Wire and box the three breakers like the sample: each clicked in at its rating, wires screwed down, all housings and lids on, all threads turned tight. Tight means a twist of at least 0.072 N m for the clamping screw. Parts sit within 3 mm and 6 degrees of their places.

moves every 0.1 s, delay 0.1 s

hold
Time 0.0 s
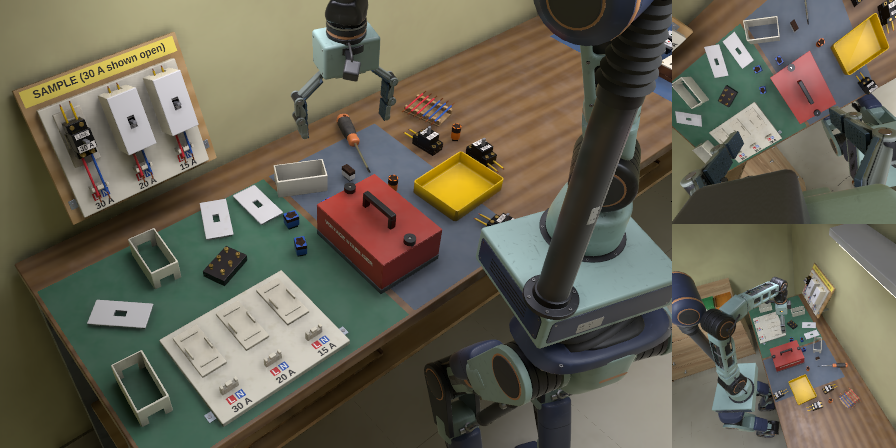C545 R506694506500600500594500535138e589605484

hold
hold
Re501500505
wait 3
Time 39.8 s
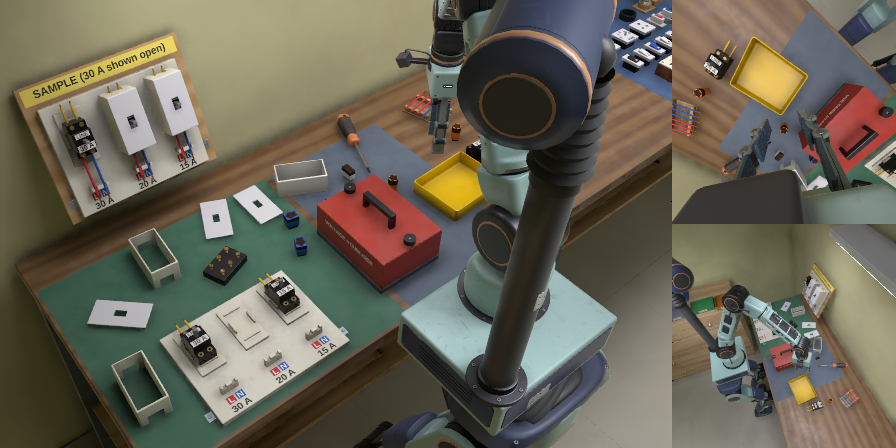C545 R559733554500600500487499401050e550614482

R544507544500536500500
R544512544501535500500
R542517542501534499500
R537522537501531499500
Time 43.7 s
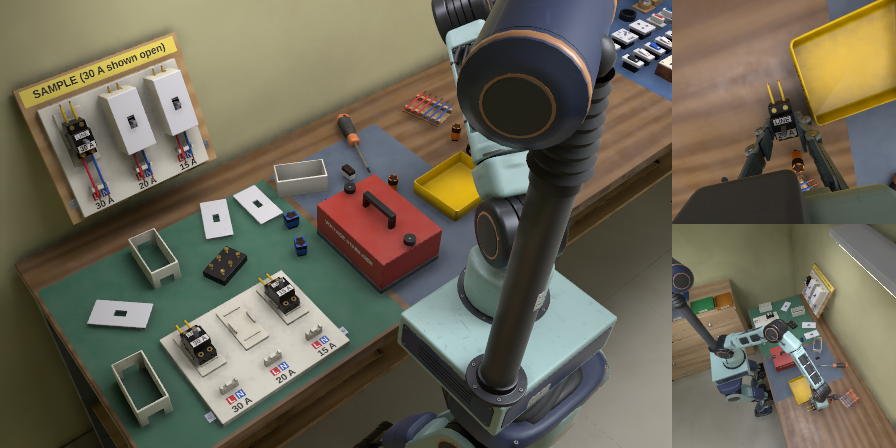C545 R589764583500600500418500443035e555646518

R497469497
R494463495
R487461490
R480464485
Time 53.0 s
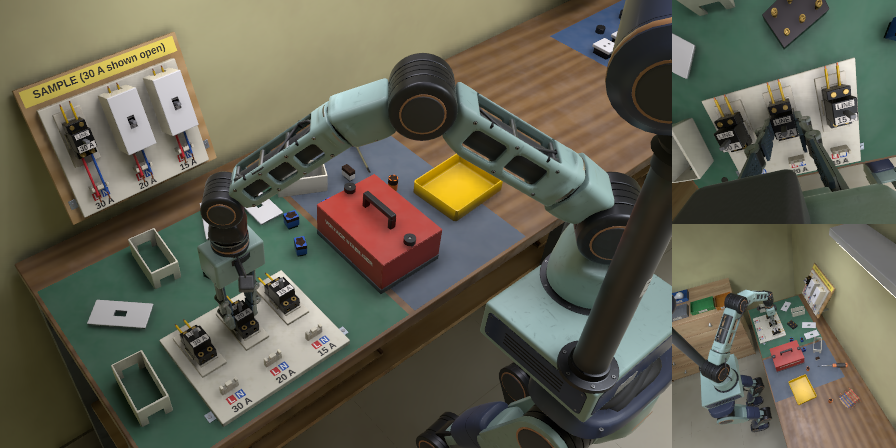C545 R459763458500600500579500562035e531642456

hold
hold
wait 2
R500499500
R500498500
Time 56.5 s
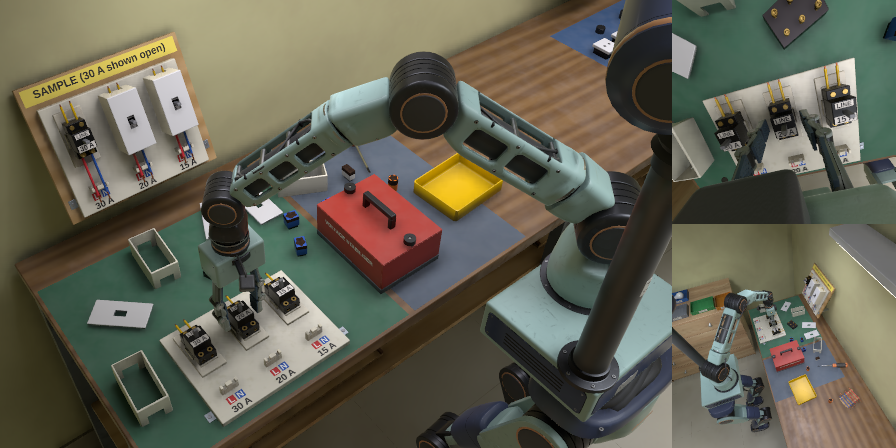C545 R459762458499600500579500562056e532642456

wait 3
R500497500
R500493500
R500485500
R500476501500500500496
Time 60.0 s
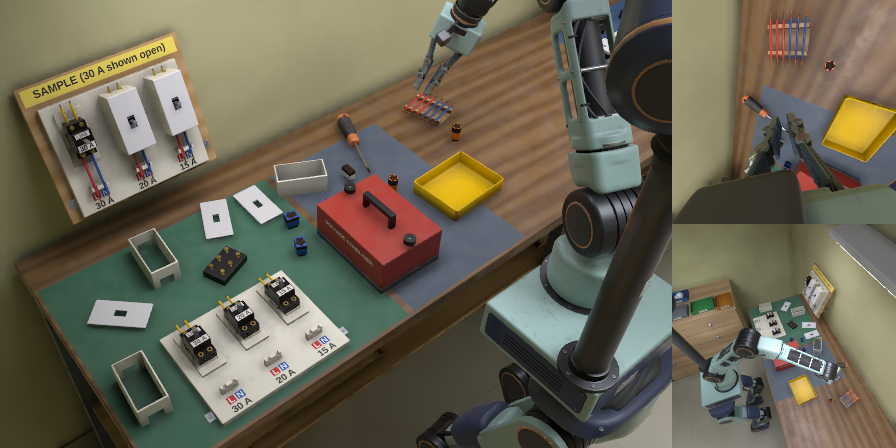C545 R557731598466593513586537465013e592630512

R532522547503510503500
R529527542502509503500
R522528532502507502500
R514525522502505501500
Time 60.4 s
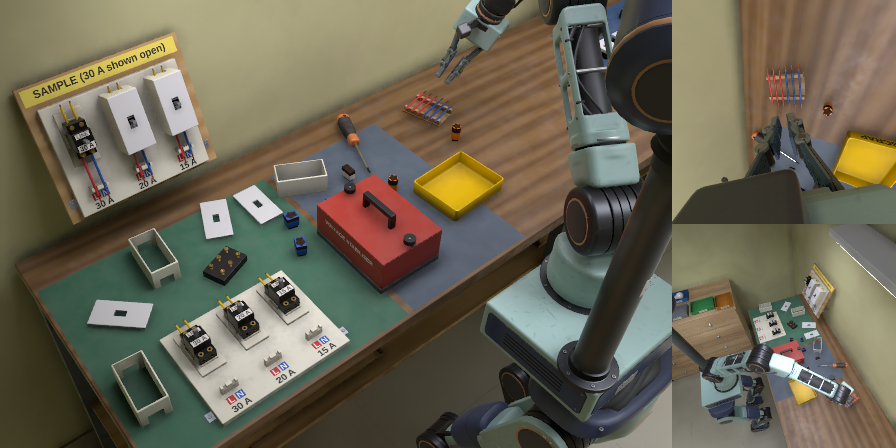C545 R571740618464591519579541454013e598644524

R506518511502503501500
R502512503
R500506500
hold
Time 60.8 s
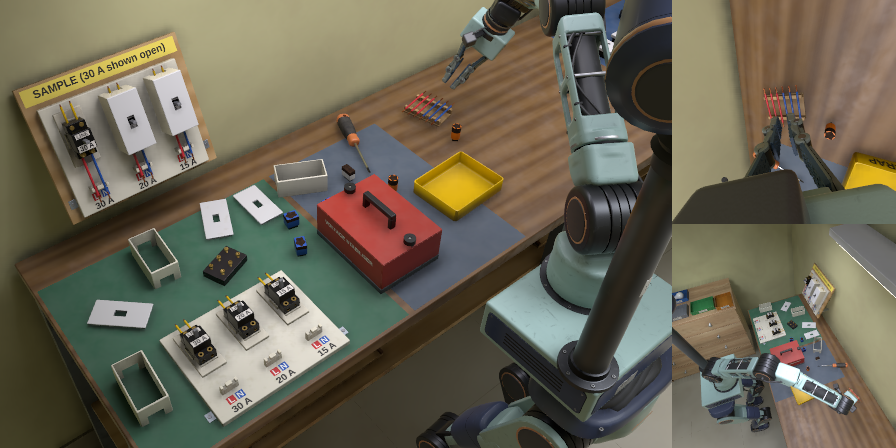C545 R574747622464590522577543452013e599648526

hold
hold
hold
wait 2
R500502500500502500500
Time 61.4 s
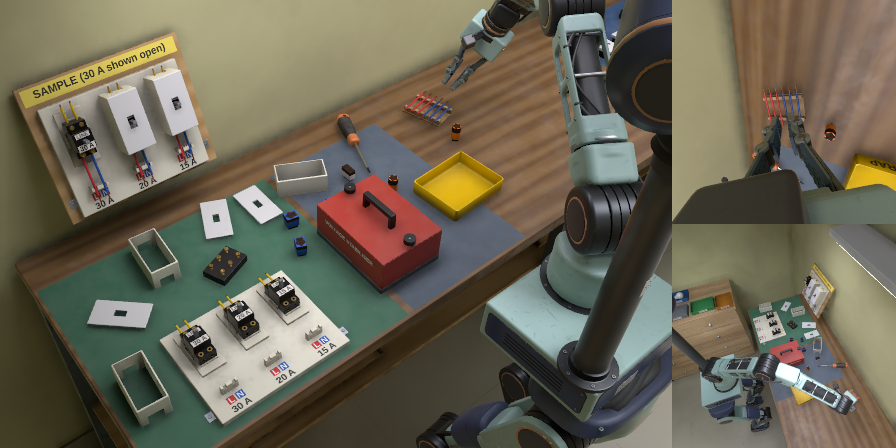C545 R573748622464590522577543452013e599648526

R499504500500504500500
R498508500500505500500
R498513500500506500500
R499518500
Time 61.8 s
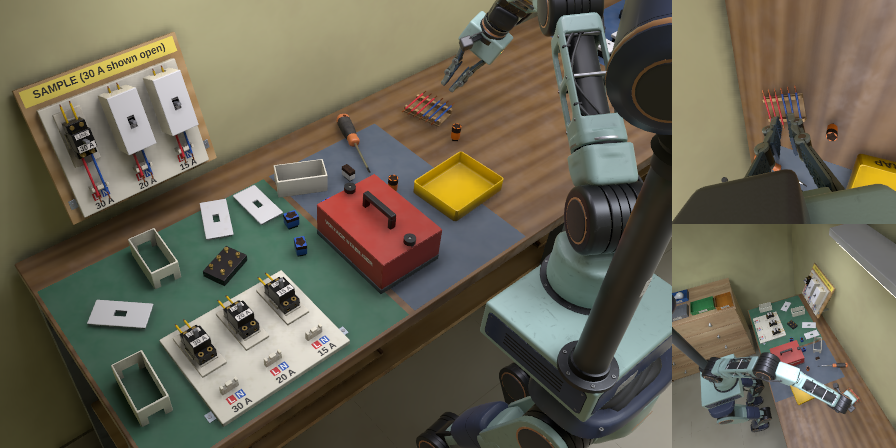C545 R573750622465590524574543448013e598648526

R499519500500503500500
R499514500
R499509499
hold
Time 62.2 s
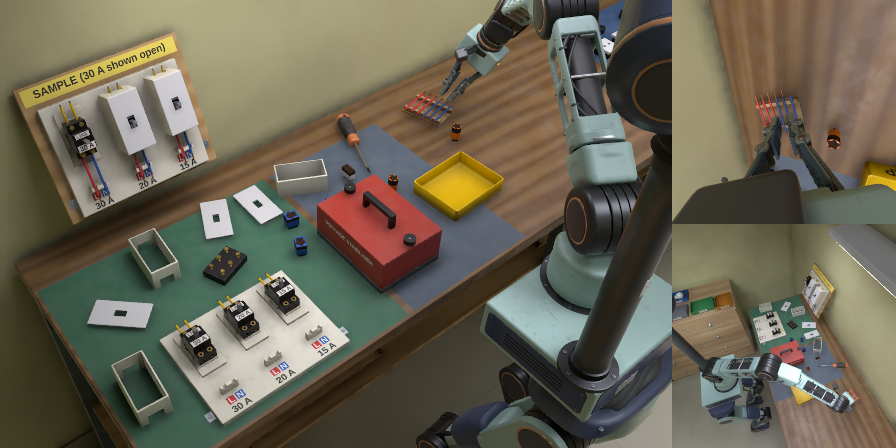C545 R573757622466590526572543445013e597650528

hold
hold
hold
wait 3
R502505499
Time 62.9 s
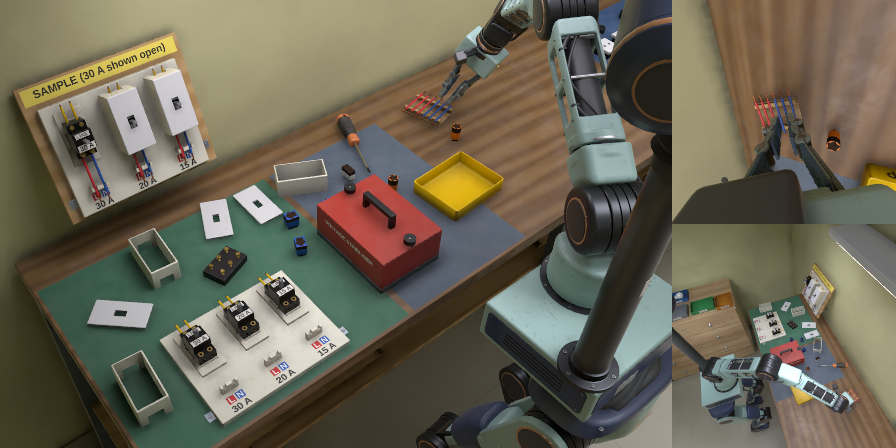C545 R573758622466590526572543445013e598650528

R504510498
R503517498
R502521500
R500519501
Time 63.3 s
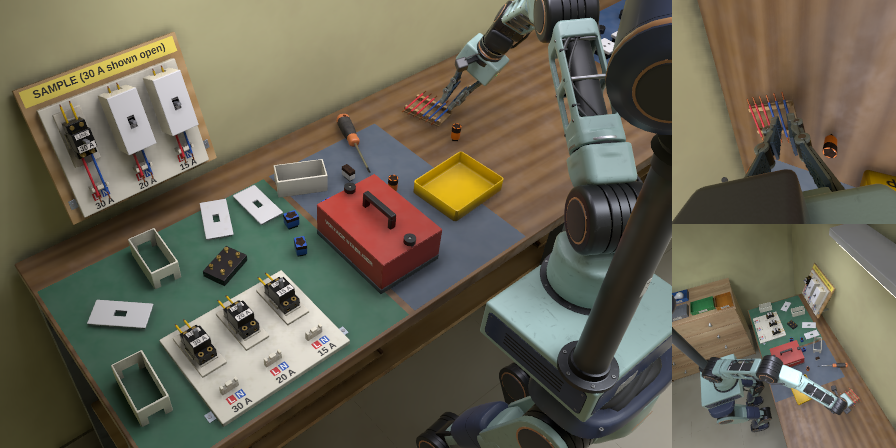C545 R574764621466590526572543445013e599653529

R498514502
R497509502
R497506501
hold
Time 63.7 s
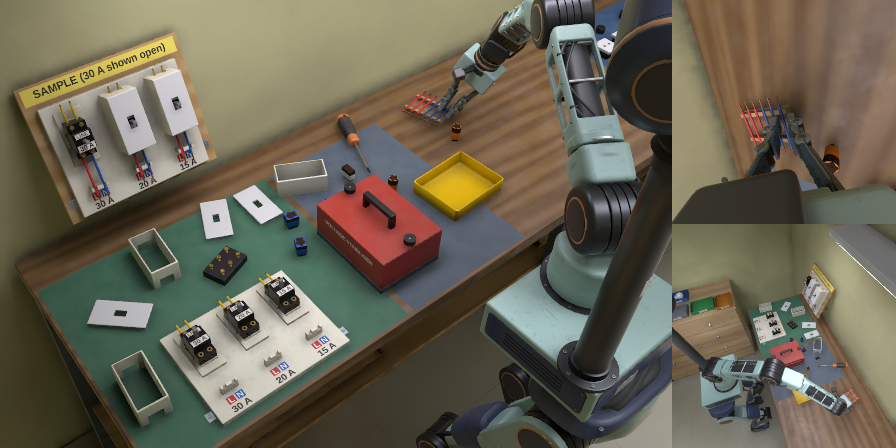C545 R573769622466590526572543445013e598656531

R500500500
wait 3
R500500500500500500487
hold
hold
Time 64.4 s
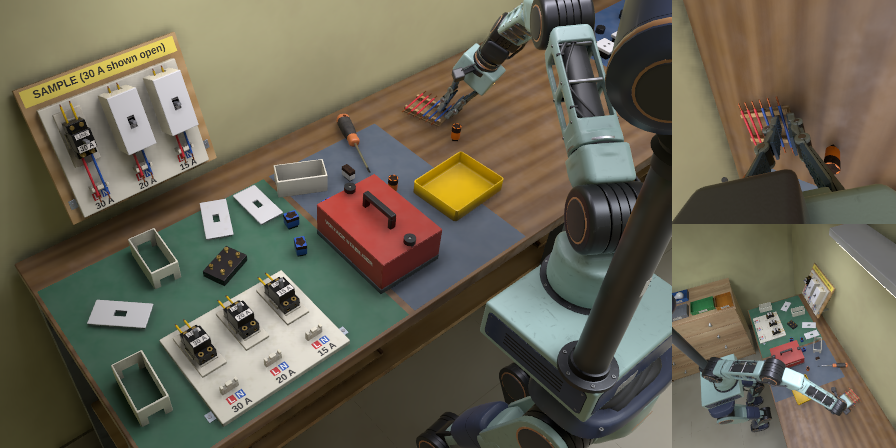C545 R573769622466590526572543445013e598657531

hold
hold
hold
hold
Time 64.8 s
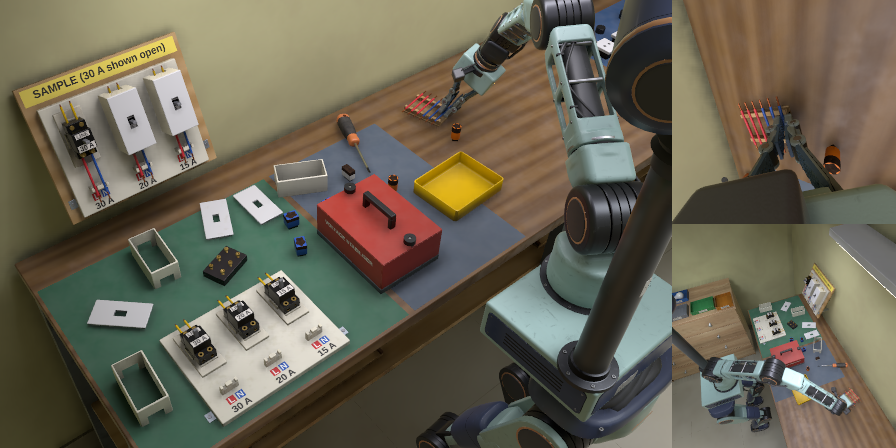C545 R573769622466590526572543445003e598657531

hold
R500496500
R500491500
R500482500
R500472500
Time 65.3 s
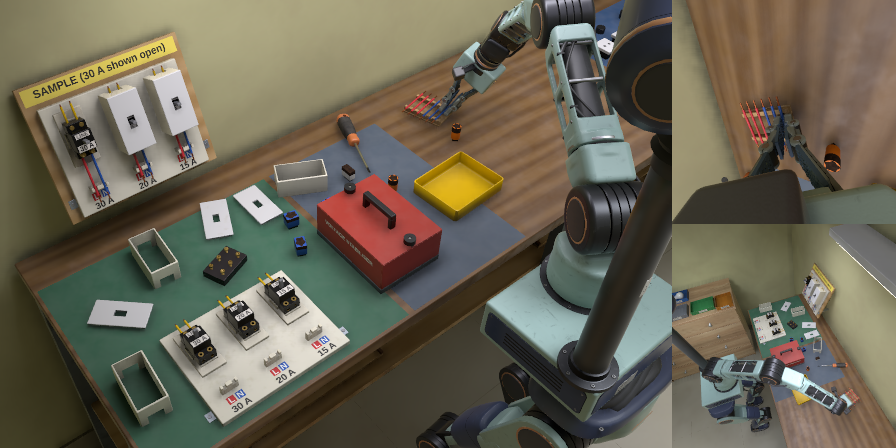C545 R573766622466590526572543445003e598654530

R499460498
R497453495499499499500
R491452486499497499500
R484456475499495499500
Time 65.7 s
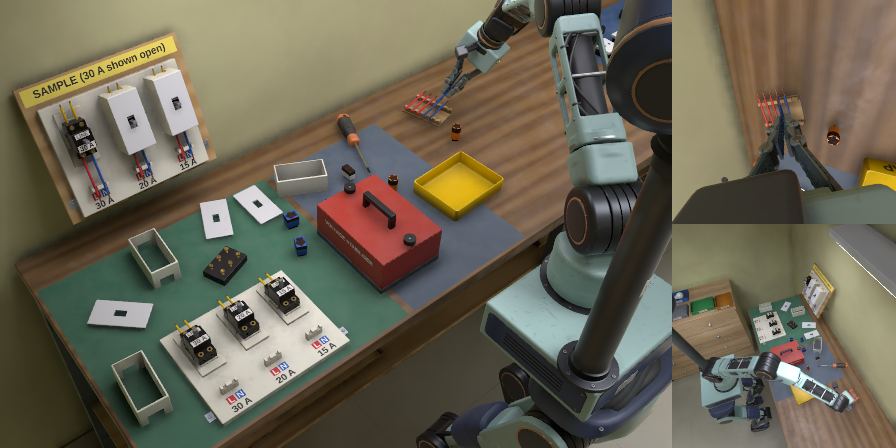C545 R572751621466591526572542445003e597646526

R476463460498492498500
R469473449497490497500
R465482442497488496500
R464489440497488496500
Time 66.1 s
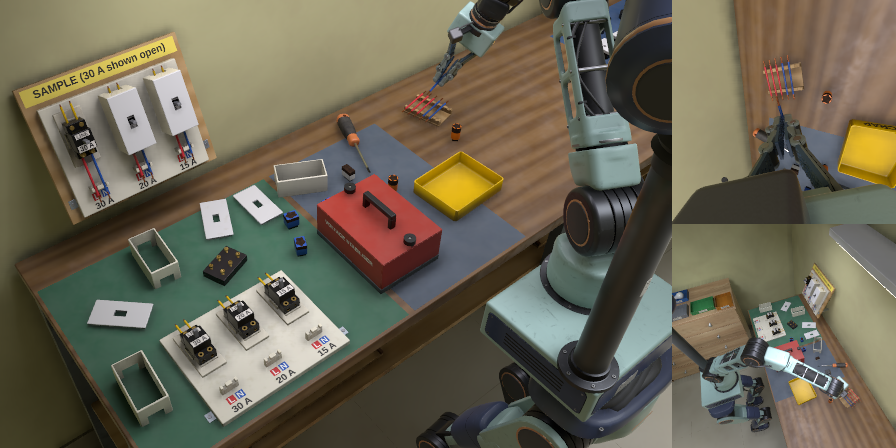C545 R561734602467592520580539454003e592627509

R462495438497488496500
R461499438498487496500
R461501437498487496500
R462501436498487496500
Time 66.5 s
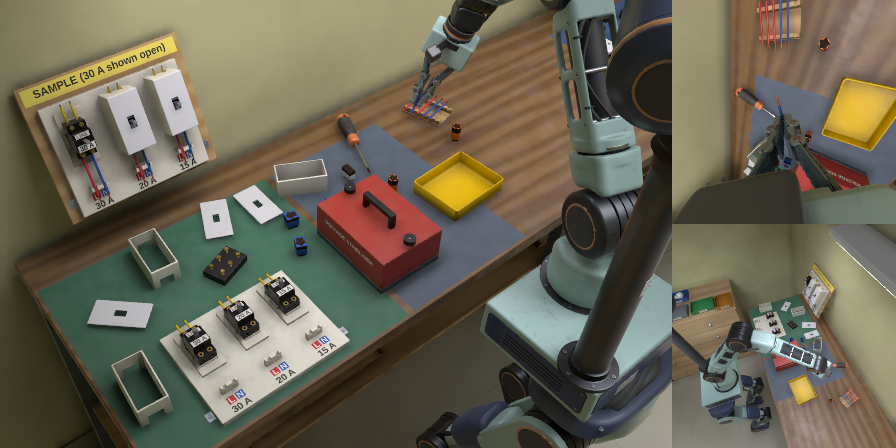C545 R544732575469594512589533469003e586617494

R463501438498488496500
R462500438498488496500
R462500439498488496500
R463500438498487496500
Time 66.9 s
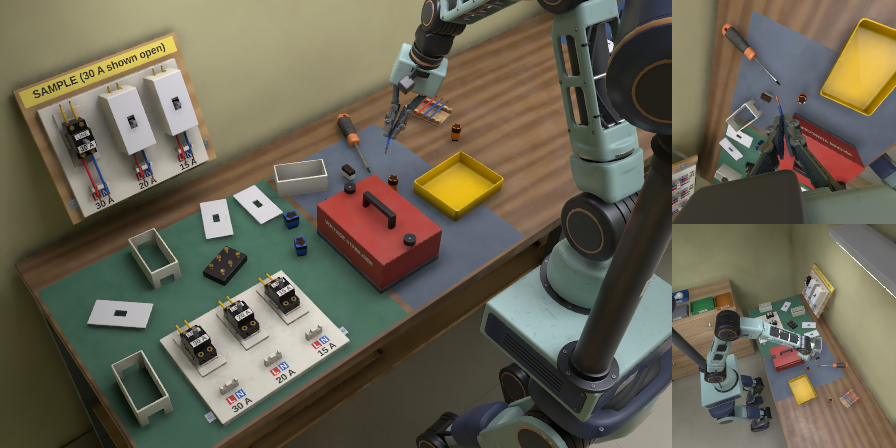C545 R528732548474596505595527485003e582612482

R462501437499487497500
R462500438499488497500
R462500438499488496500
R462500438500488496500
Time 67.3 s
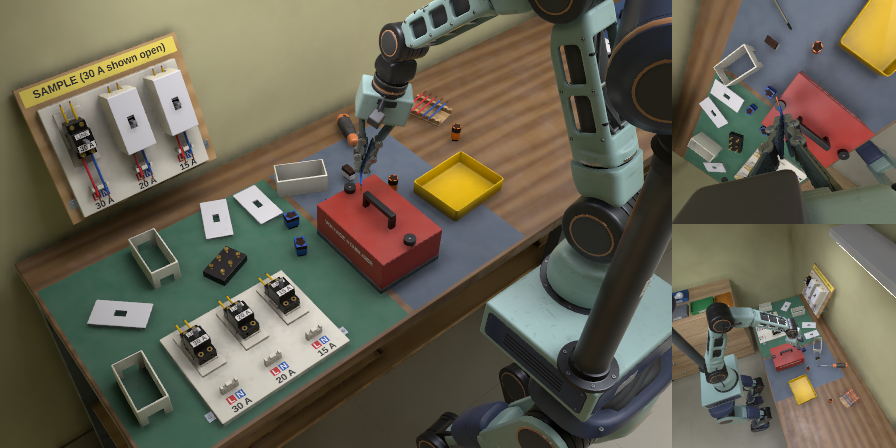C545 R512732521479598499598521503003e577610473

R462501438500488496500
R463500439500488496500
R462500438500487497500
R462501438501487497500
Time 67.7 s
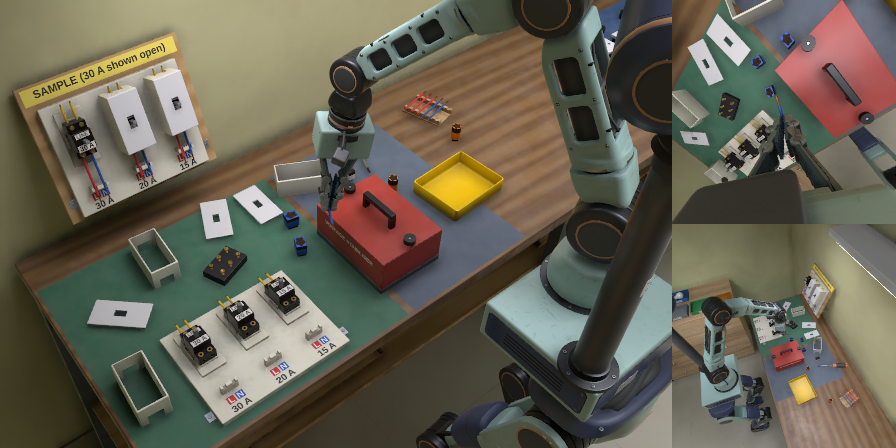C545 R496733494486599497597514521003e569612466

R462501438501488497500
R462501438501488496500
R462502438501488496500
R462504438501488497500
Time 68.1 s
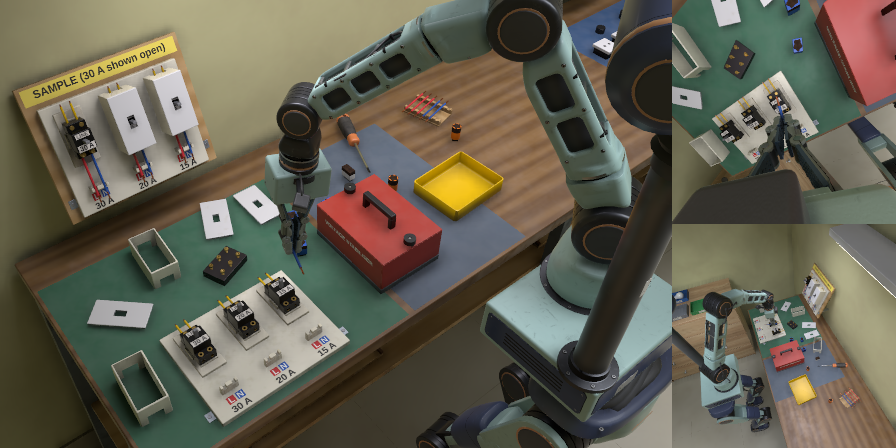C545 R479733467493600497592508539003e556618458

R464509440501488498500
R465514442501488498500
R467522447501489498500
R471529455501491498500
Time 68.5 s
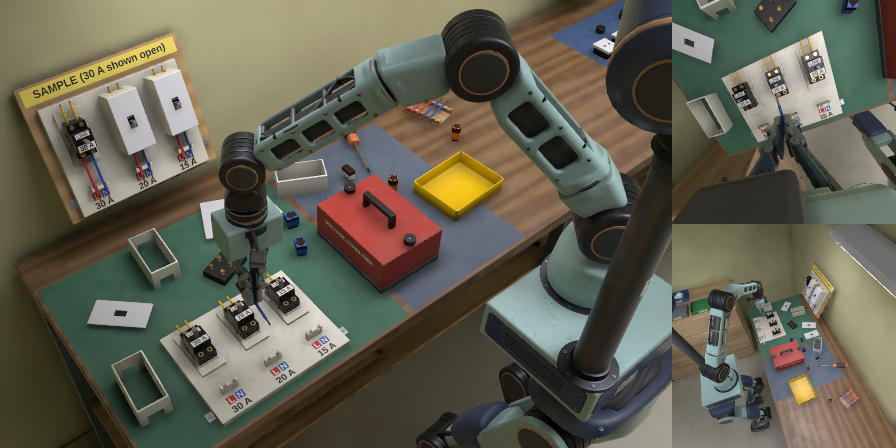C545 R466736444497600498585503553003e545626451

R480534469501494499500
R488536480501497500500
R495535492500498501500
R499531499
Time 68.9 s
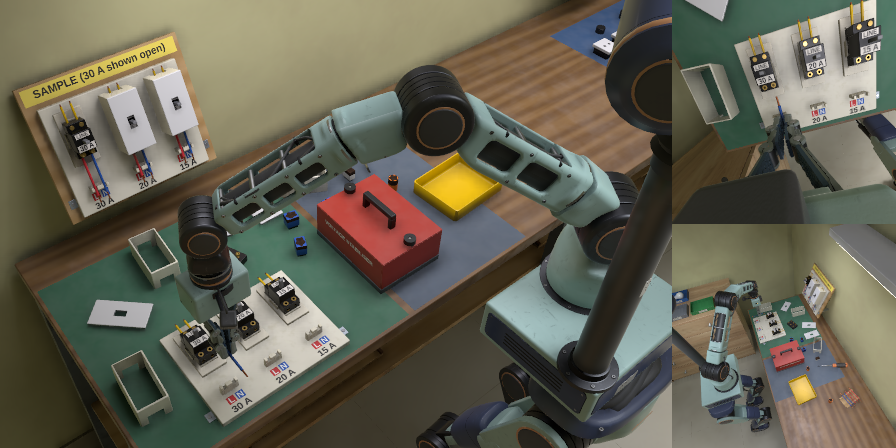C545 R456752428501600500579499561003e531642443

R500523501
R500515501
R500506501
hold
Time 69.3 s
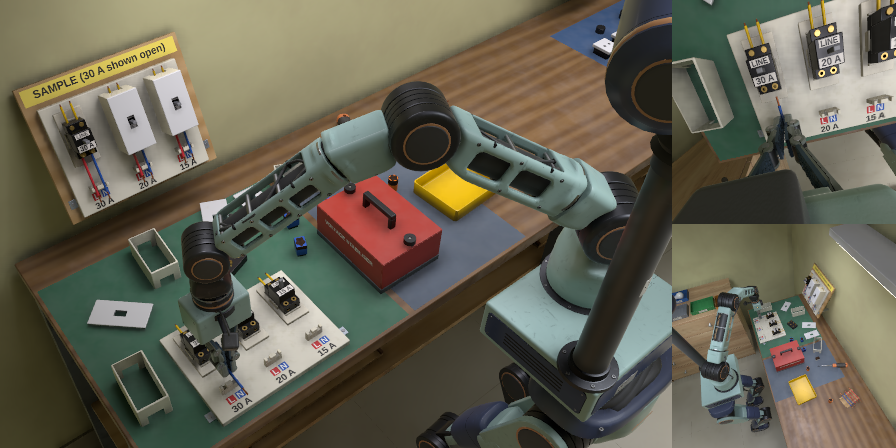C545 R456761428500600500578500562003e529645443

R500500500
hold
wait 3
R500503501500501500500
R499506501
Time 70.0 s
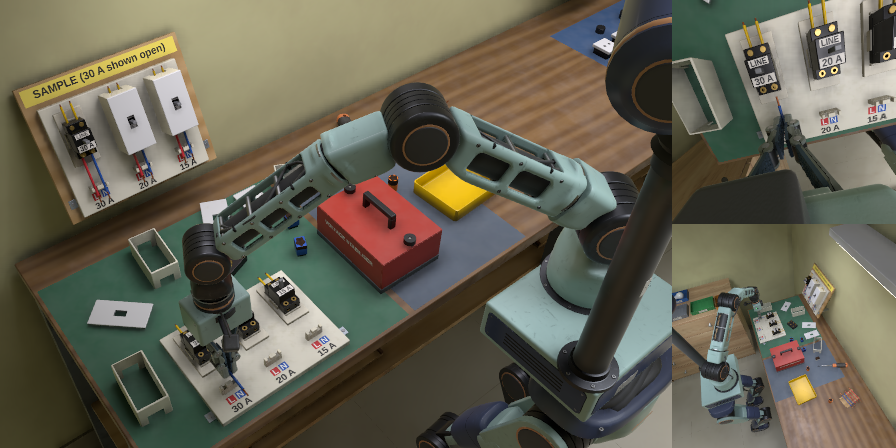C545 R456762428500600500579500561003e529645443

R499509501
R499510502
R498507503
R497503504
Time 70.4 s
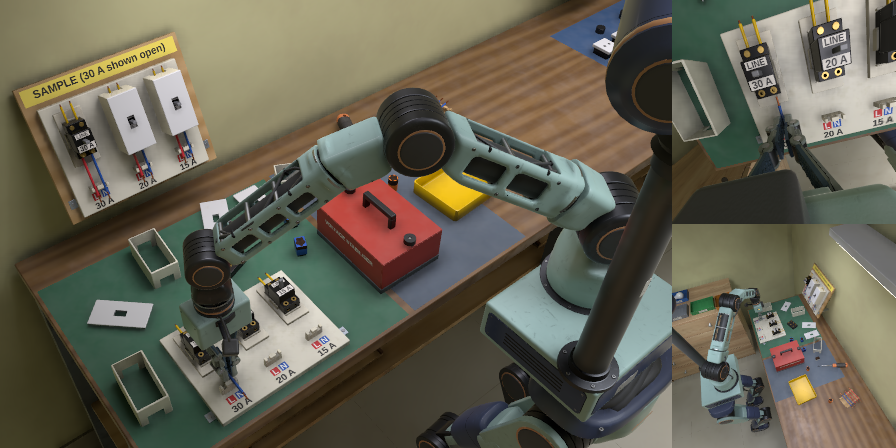C545 R455765429500600500579500561003e528648443

R498501503
R498500502
hold
hold
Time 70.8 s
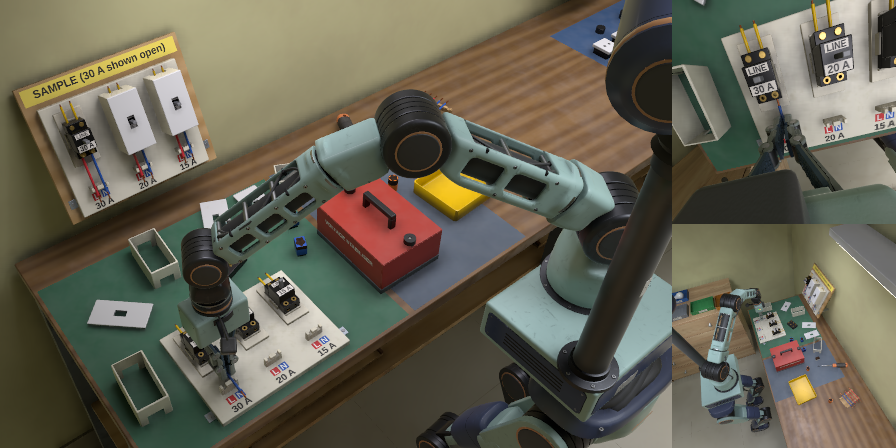C545 R454766430500600500579500561003e527648443

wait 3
R499500501
R498500503
R497500504
R497501504
R497501504
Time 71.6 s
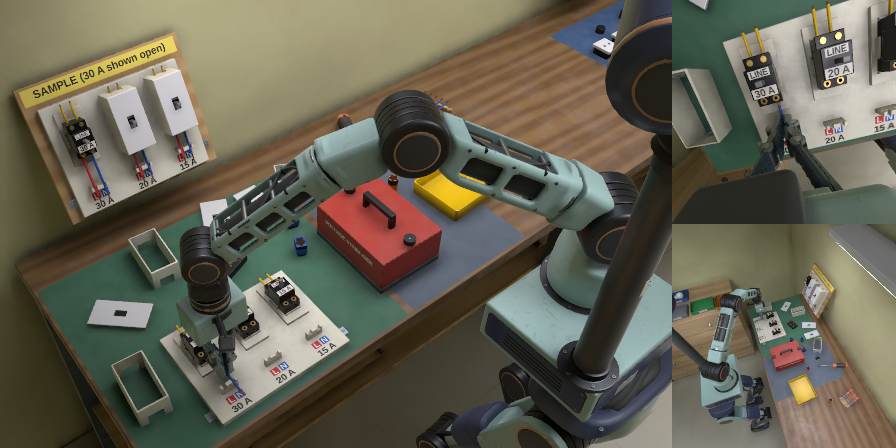C545 R454766431500600500579500561003e527649444

R498501503
R499500501
hold
hold
hold
